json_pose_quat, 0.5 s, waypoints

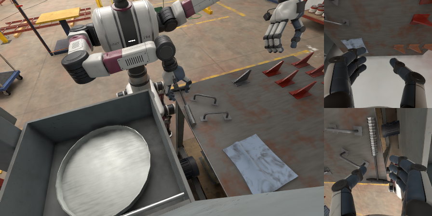R 510 141 121, 7 23 -97, -12 -96 -24, 52, tips 0 -36 145, 23 34 147, 0 33 146, -23 34 146. L 599 530 303, 48 0 -88, 9 99 5, 54, tips 0 37 145, 23 -35 146, 0 -35 146, -23 -35 146. Camera 980 -55 616, -63 14 -76, 30 95 -8
{"right": {"position": [0.510, 0.141, 0.121], "rotation": [0.120, -0.990, 0.066, -0.029], "gripper": 0.052, "thumb": [0.000, -0.036, 0.145], "index": [0.023, 0.034, 0.147], "middle": [0.000, 0.033, 0.146], "ring": [-0.023, 0.034, 0.146]}, "left": {"position": [0.599, 0.530, 0.303], "rotation": [0.247, 0.051, 0.968, 0.014], "gripper": 0.054, "thumb": [0.000, 0.037, 0.145], "index": [0.023, -0.035, 0.146], "middle": [0.000, -0.035, 0.146], "ring": [-0.023, -0.035, 0.146]}}

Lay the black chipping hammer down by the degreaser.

{"right": {"position": [0.472, 0.106, 0.179], "rotation": [0.172, -0.980, 0.058, -0.076], "gripper": 0.051, "middle": [0.000, 0.034, 0.146], "ring": [-0.023, 0.033, 0.146]}, "left": {"rotation": [0.247, 0.050, 0.968, 0.015], "gripper": 0.055, "middle": [0.000, -0.036, 0.146]}}
